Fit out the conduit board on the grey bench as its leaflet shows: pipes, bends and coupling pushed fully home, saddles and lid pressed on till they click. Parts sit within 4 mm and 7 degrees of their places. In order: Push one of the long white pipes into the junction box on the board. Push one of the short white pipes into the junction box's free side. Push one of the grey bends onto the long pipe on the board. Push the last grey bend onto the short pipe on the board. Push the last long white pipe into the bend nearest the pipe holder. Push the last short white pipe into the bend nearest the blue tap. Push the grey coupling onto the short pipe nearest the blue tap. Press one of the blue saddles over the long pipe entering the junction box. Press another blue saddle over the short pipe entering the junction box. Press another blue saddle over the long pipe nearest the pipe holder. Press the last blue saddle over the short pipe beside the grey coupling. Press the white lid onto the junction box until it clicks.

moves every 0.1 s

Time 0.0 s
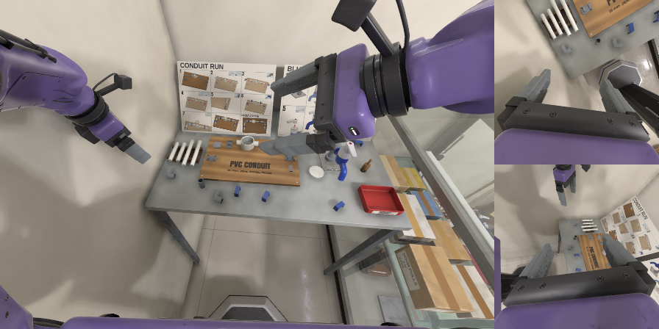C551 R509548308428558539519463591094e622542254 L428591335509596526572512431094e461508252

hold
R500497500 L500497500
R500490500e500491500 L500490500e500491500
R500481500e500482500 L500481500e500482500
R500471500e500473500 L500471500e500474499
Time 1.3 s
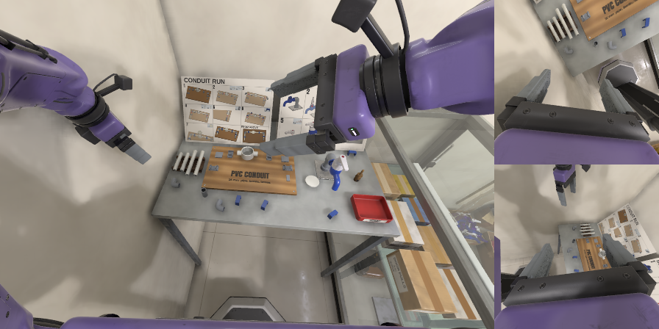C551 R509548308428558539519463591094e622542254 L428591335509596526572512431094e461508252

hold
hold
B500500496
B500500488
B500500478
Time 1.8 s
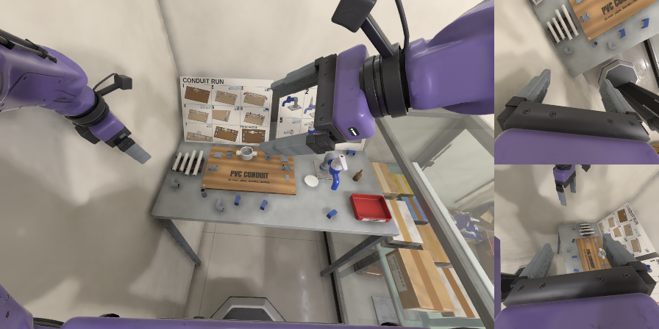C551 R509548308428558539519463591094e622542254 L428591335509596526572512431094e461508252

B500500468
B500500459
L502500500 B500500451
B500500443
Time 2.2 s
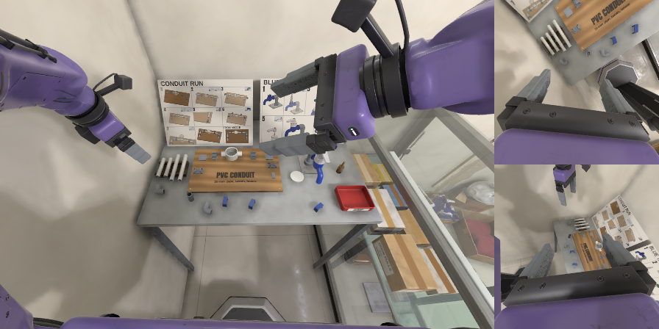C551 R509548308428558539519463591094e622542254 L428591335509596526571512431094e461508252

R501499500 B500500436
B500500429
L501499500 B500500424
R501500499 B500500419
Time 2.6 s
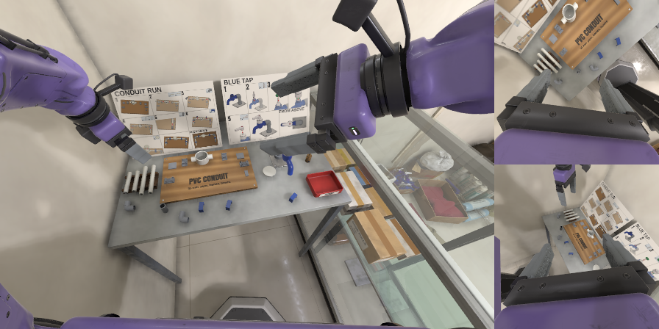C551 R510548308428558539519463591094e622542254 L428591335509596526572512431094e461508252

R501500499 L501499500 B500500415
B500500413
B500500412
L500500500 B500500411
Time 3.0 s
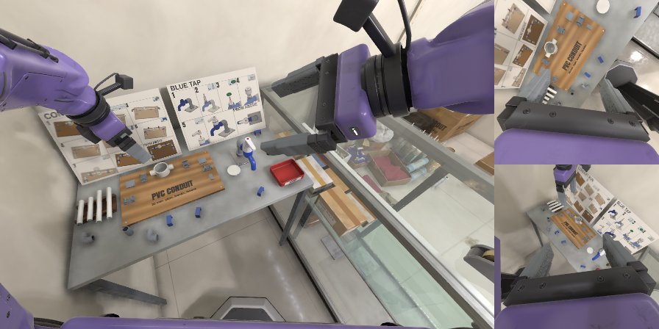C551 R510548308428558539519463591094e622542254 L429591335509596526571512431094e461508252

B500500412
B500500414
B500500417
B500500421
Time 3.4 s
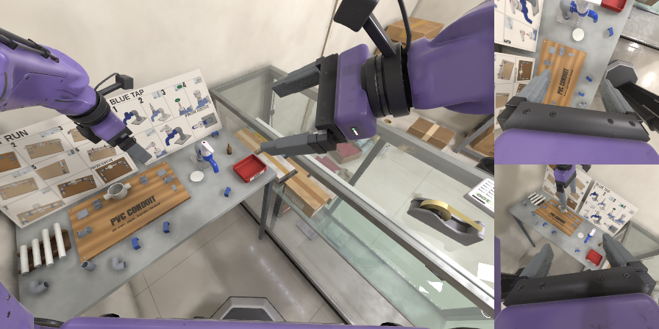C551 R510548308428558539519463591094e622542254 L429591335509596526571512431094e461508252

B500500426
B500500433
B500500439
L499500499 B500500447
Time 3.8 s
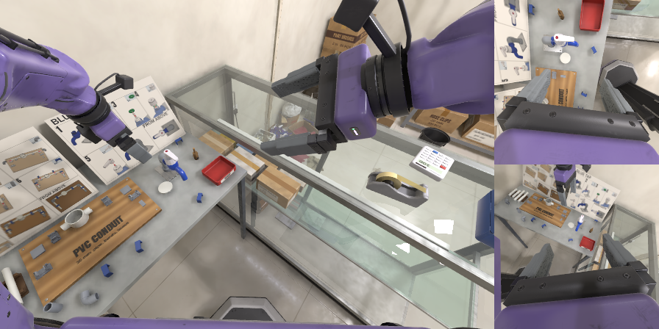C551 R510548308428558539519463591094e622542254 L429591336509596526571512431094e461508252

B500500455
R499500500 B500500465
L498500499 B500500474
R498500500 B500500483
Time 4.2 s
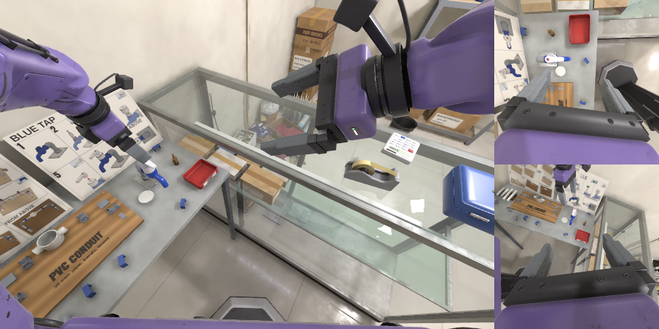C551 R510548308428558539519463591094e622542254 L428591335509596526571512431094e461508252

hold
R498500500 L498500500 B507500498
B519500501
B534500501
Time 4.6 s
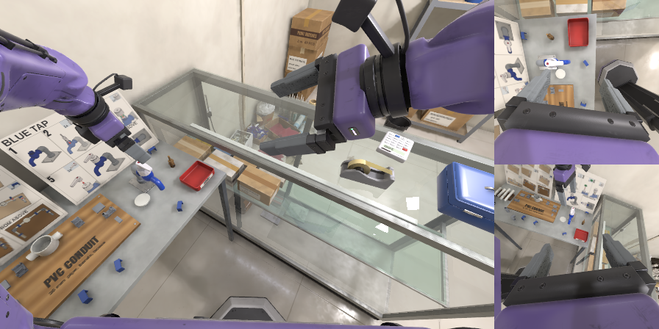C551 R509548308428558539519463591094e622542256 L428591336509596526572512431094e461508254

B546500501
B557500500
B564500500
B567500500
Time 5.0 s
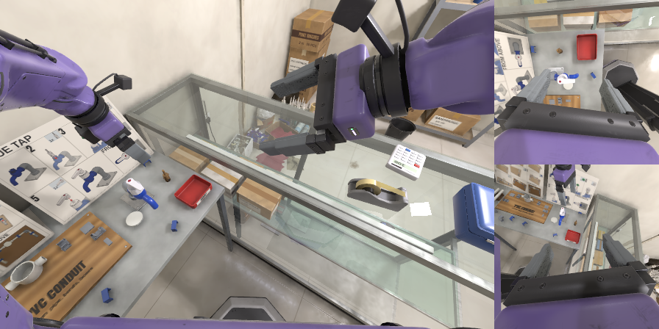C551 R509548308428558539519463591094e622542254 L428591335509596526572512431094e461508252

B567500500
B564500500
B557500501
B547500501
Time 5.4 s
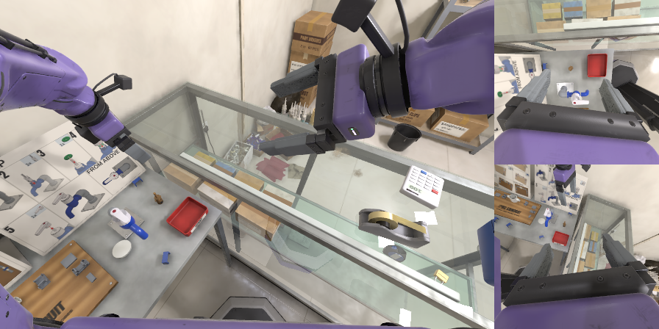C551 R509548308428558538519464591094e622542254 L428591335509596526571512431094e461508252

B535500500
B522500500
B509500501
B501500507
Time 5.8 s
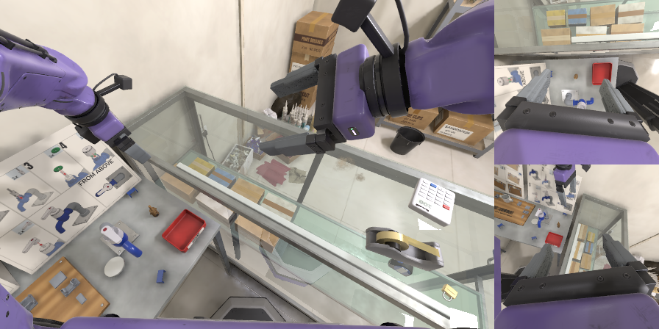C551 R509548308428558538519464591094e622542253 L428592335509596525571512431094e461508251

B499500516
B499500528
L498501501 B500500538
R498501504 B500500548
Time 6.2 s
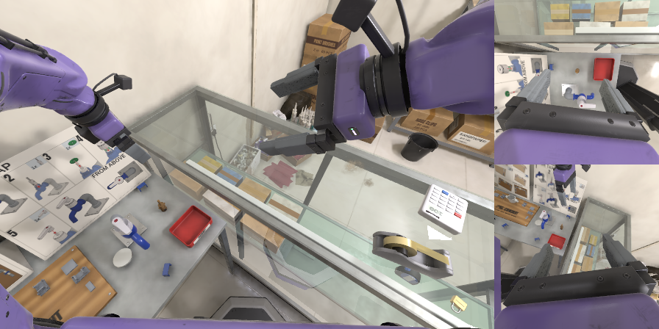C551 R509548308428558539519463591094e622542255 L428591335509596526571512431094e460508253

B500500556
B500500564
B500500570
L499499498 B500500576
